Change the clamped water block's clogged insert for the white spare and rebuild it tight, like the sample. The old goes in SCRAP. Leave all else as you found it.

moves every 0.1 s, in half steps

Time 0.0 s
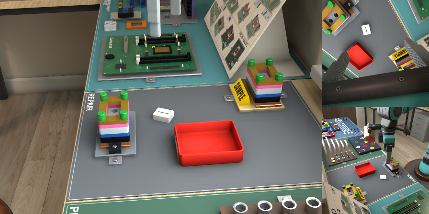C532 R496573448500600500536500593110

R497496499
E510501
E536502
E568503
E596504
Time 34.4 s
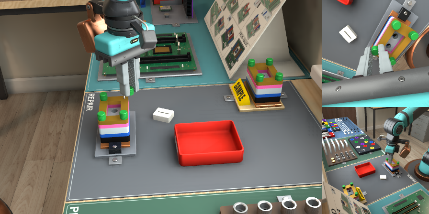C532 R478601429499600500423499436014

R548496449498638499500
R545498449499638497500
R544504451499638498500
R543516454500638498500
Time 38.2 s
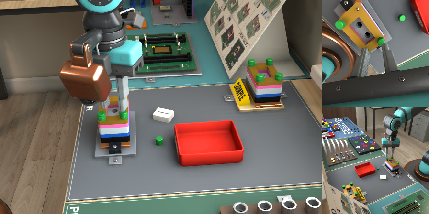C532 R469601415500600500590500457027

R446518498500606500500
R469524499500582500500
R490526500500558500500
R497522500500542500500
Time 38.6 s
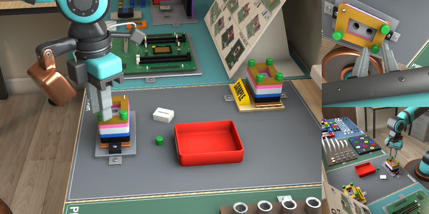C532 R464605415500600500561500421027

R498512499500526500500
hold
hold
hold
hold
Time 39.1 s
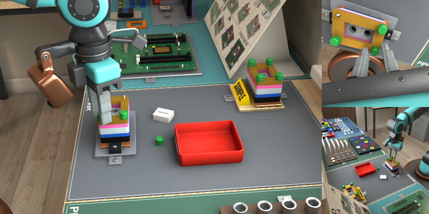C532 R464606415500600500554500416027

R497496501500454500473
R497496501500408500500
R497496500500372500500
R499498499500360500500
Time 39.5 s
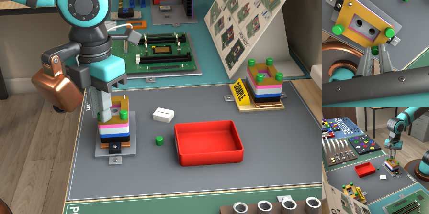C532 R464606415500600500583500444014

R499498498500358500500
R497498499500358500500
R498498500500358500500
R498498500500358500500
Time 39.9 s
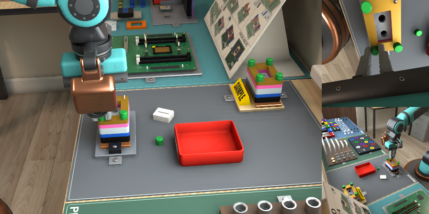C532 R464606415500600500599500512014

R498498500500358500500
R498496499500358500500
R497496500500356500500
R497496500500356500500
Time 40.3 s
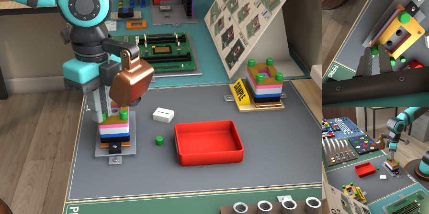C532 R464606415500600500551500586014

R497496499500356500500
R497496499500358500500
R496496498500358500500
R496496498500358500500
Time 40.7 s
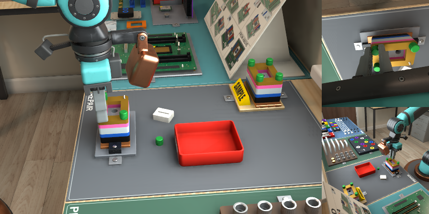C532 R464606415500600500481500598014

R496496499500358500500
R496496498500358500500
R497496497500358500500
R498496497500358500500
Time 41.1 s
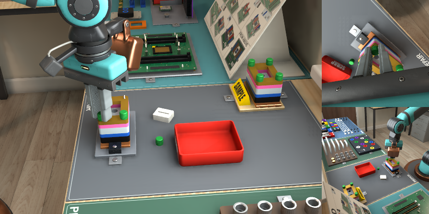C532 R464606415500600500410500544014

R496496497500356500500
R498496499500356500500
R498496498498358500500
R498496498498358500500
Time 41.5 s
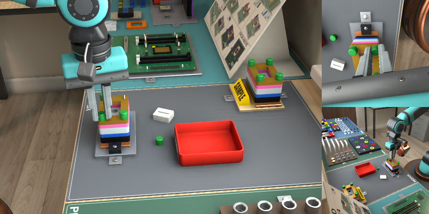C532 R464606415500600500407500464014

R499496497498358499500
R499496497500364500500
R499496499499402501500
hold
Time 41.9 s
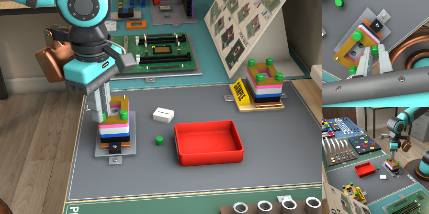C532 R464606415500600500457500410014

hold
hold
hold
hold
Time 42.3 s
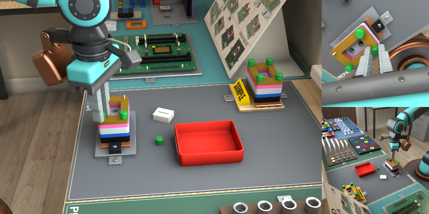C532 R464606415499600500464500407014

R499496498499546498510
R499496498499590498508
R497496499500626500500
R497498499500638500500
